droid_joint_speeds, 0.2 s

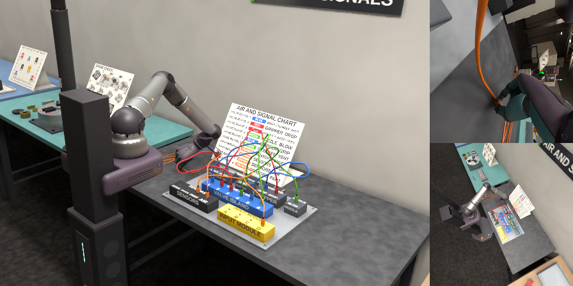R joints -28 81 -33 71 67 90 145, 482 188 818, 4 56 -83, -100 7 1, 0, tips 15 37 124, 16 60 125, 7 44 64, -10 41 57, -21 40 52. Torso joints 784. Base. Camera -744 -1133 1726, 68 61 -40, 68 -74 2

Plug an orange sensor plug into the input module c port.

[-0.01, 0.05, -0.02, -0.26, -0.30, 0.20, -0.22, 1.00, -0.005, -0.038, 0.015, -0.008, 0.035, 0.013, 0.000, 0.000, 0.000, -0.004, 0.006, -0.002, 0.000, 0.000, 0.000, 0.000, 0.000, 0.000, 0.00]
